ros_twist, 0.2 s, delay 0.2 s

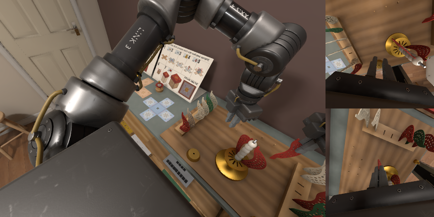R 567 -123 202, 0 0 -100, -85 -53 0, 1. L 501 89 208, 0 0 -100, -55 -84 0, 16. Base. Camera 106 57 594, 48 50 -72, 72 -69 0

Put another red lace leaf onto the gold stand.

right_twist: {linear: {x: -0.105, y: 0.126, z: 0.002}, angular: {x: -0.02, y: 0.00, z: 0.46}}
right_gripper: {position: 0.000}
left_twist: {linear: {x: -0.090, y: 0.216, z: -0.083}, angular: {x: 0.02, y: 0.01, z: -1.51}}
left_gripper: {position: 0.016}
cmd_vel: {linear: {x: 0.000, y: 0.000}, angular: {z: 0.00}}
